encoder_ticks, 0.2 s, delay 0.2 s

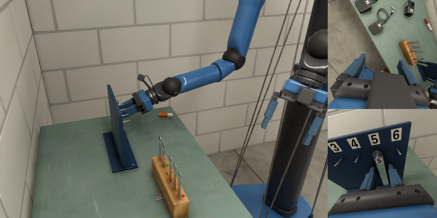R joints 3 6 81 -35 -20 -142, 669 -287 127, 91 -24 -34, -26 -97 0, 36. L joints 7 2 136 0 -111 30, 469 263 268, 45 5 -89, 55 -80 23, 94. Torso joints 804. Base. Camera 1046 586 656, -48 -73 -48, -83 55 0
2077,2112,2968,1646,1815,432,36,2126,2069,3594,2048,790,2392,94,804,0,0,2048

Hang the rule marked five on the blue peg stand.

2074,2100,2983,1645,1811,433,36,2126,2068,3594,2048,790,2392,94,804,0,0,2048
